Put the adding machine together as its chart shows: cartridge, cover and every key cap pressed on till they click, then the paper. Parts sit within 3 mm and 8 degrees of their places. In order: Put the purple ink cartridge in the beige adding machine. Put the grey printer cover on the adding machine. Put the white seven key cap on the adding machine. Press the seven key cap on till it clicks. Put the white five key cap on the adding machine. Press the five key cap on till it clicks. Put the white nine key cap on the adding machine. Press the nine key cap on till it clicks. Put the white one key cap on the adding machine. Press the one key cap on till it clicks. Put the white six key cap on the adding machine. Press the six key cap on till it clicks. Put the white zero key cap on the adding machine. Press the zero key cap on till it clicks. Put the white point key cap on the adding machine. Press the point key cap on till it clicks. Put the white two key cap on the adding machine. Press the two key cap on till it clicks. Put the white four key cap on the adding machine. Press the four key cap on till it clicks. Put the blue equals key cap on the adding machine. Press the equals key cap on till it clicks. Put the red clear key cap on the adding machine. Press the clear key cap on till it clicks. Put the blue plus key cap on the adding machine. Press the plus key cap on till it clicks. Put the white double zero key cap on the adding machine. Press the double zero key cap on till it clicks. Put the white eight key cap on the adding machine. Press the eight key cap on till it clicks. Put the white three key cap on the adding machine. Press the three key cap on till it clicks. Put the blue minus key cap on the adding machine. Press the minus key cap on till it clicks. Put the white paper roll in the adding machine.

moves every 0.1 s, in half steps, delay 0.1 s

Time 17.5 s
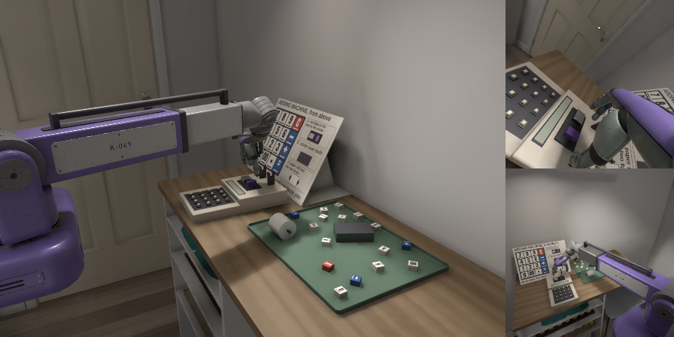C520 R495605552506600506465497593093t515492622i523603619m506598624r491531578l482532570e487555508

hold
hold
R517486481501502502500t500503500i500497501m500496500
R536476462501506502500t500507500i500494502m500492500
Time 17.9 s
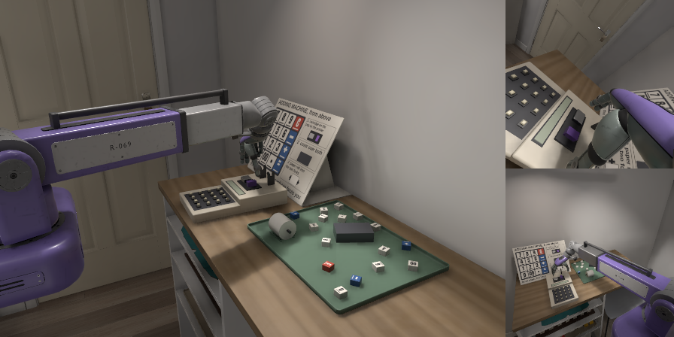C520 R496604551505600506465496594093t515491622i524603619m506604623r491531578l482532570e488554507

R561480438498510501500t500510500i500491503m500489500
R579492422498514501500t500509500i500496501m500495500
R592498411497516503500t500504500i500496501m500495500
R593498408497518503500i500499500m500499500
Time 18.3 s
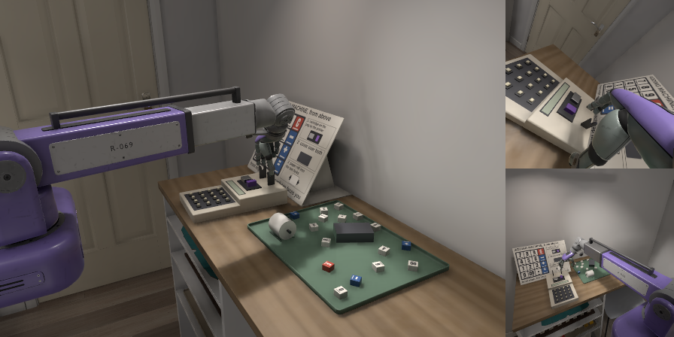C520 R512602537504600505474497596079t515501622i524595622m506595623r491531578l482532570e499552495

R594498406496518501500t500506500i500496501m500496500r500500499l501500500
R592498406498516501500t500500499i500499500m500499500r500501500l501500501
R593498408498516501500t500501500i500499500r500501500
R593502408497516503500r499500500
